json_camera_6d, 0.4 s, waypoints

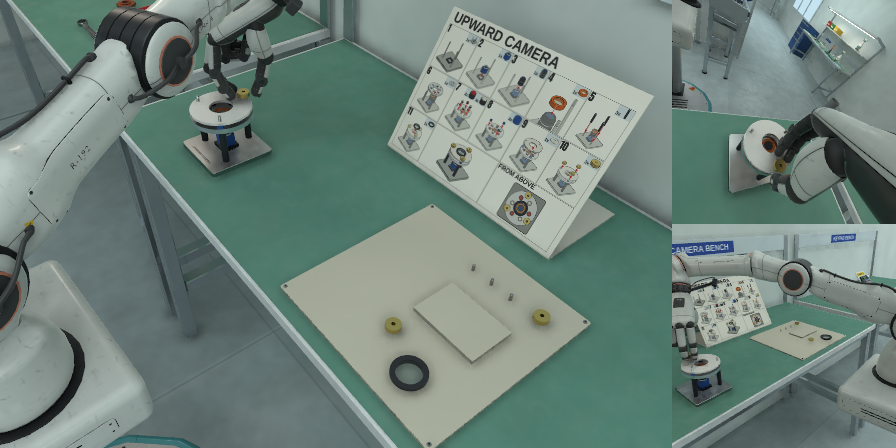R -186 -272 1175, 0 74 68, -100 -1 1, 28, tips 21 42 176, 34 91 178, 9 91 178, -14 57 93, -31 56 84. Camera 720, 0 -73 -68
{"arm": {"position": [-0.186, -0.272, 1.175], "rotation": [-0.014, 0.675, -0.738, -1.000, -0.007, 0.013], "gripper": 0.028, "thumb": [0.021, 0.042, 0.176], "index": [0.034, 0.091, 0.178], "middle": [0.009, 0.091, 0.178], "ring": [-0.014, 0.057, 0.093], "little": [-0.031, 0.056, 0.084]}}

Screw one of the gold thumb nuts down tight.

{"arm": {"position": [-0.186, -0.272, 1.175], "rotation": [-0.015, 0.673, -0.739, -1.000, -0.007, 0.013], "gripper": 0.019, "thumb": [0.021, 0.046, 0.176], "index": [0.034, 0.086, 0.178], "middle": [0.009, 0.085, 0.178], "ring": [-0.014, 0.057, 0.093], "little": [-0.030, 0.056, 0.084]}}
